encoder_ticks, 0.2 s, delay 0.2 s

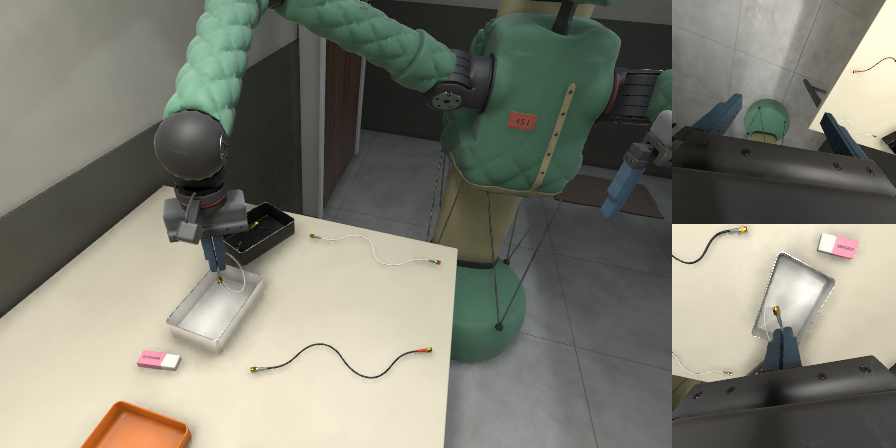R joints -35 125 19 89 120 -72 -17, 770 -631 913, 0 0 -100, 45 -89 0, 2. L joints 113 24 -91 94 -68 97 -108, 737 -35 1084, 0 0 -100, 0 -100 0, 110. Torso joints 473. Camera 1179 -382 1354, -77 -11 -62, -17 98 4
1653,3470,2262,3055,3411,1233,1857,2,3338,2318,1017,3121,1271,3150,818,110,473

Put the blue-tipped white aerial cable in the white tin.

1577,3482,2267,3006,3425,1284,1929,0,3338,2319,1018,3122,1272,3150,818,110,473
